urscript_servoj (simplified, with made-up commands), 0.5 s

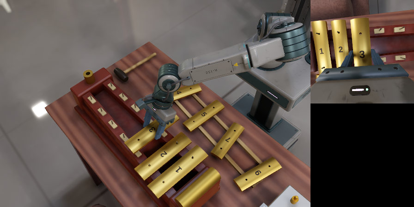R joints -42 54 -70 93 -111 -55 -45, 691 -6 1034, 39 -1 -92, -1 -100 0, 53. Torso joints 557. Camera 1001 479 1970, -34 -49 -81, -76 64 -7
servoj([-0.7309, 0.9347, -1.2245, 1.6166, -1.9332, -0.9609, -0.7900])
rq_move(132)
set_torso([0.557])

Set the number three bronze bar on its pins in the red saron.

servoj([-0.6934, 0.9683, -1.2001, 1.5443, -1.9205, -0.9660, -0.7689])
rq_move(155)
